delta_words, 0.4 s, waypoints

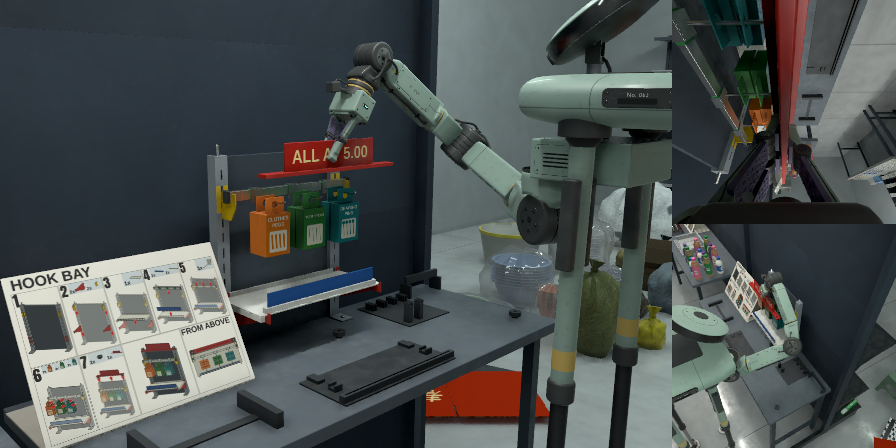R -10 133 1471, -38 85 -36, 68 -1 -74, 5. Base. Camera 575, 0 19 98, 100 0 0

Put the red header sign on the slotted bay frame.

R left 11 up 29 away 8 tipaway 0 close 4 B501500500
